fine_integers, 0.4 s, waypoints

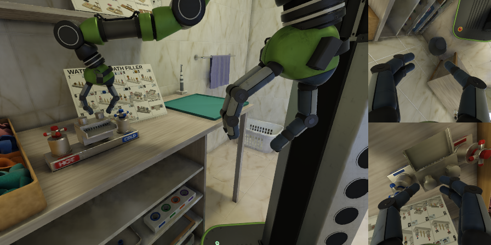R 590 -150 142, 17 6 -98, 88 44 18, 39, tips 0 -29 145, 12 28 146, -12 28 147. L 210 221 202, 38 0 -93, -93 0 -38, 60, tips 0 39 145, 12 -38 146, -12 -38 146. Base. Camera 325 449 314, -4 -93 -36, -100 5 -2
58957,-15021,14157,15937,25663,2082,3919,0,-2868,14518,1152,2757,14634,-1151,2765,14675,20954,22070,20176,-20090,20156,-3956,5965,0,3893,14519,1151,-3782,14649,-1152,-3782,14649,0,0,0

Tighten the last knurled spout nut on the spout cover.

59157,-15032,14157,1254,31360,815,3925,0,-2930,14515,1151,2734,14640,-1151,2726,14668,20977,22088,20174,-20085,20156,-3948,6050,0,3928,14513,1151,-3864,14639,-1152,-3864,14639,-34,-28,-2
